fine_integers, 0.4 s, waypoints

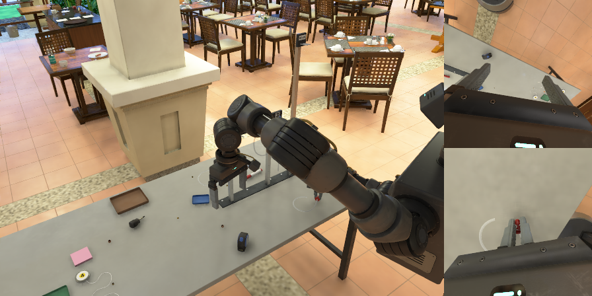R 573 -303 34, 6 -17 -98, -94 -34 0, 11. L 509 404 522, 0 0 -100, 0 100 0, 110. Base. Camera -63 988 1194, 61 -60 -53, -72 -69 -4
57299,-30260,3398,24813,-17396,2287,1070,50903,40434,52227,0,-31411,3,11000,0,0,0

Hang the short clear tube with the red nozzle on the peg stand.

59246,-28446,10879,26064,-12097,6517,0,50890,40438,52234,0,-31414,3,11000,0,0,1
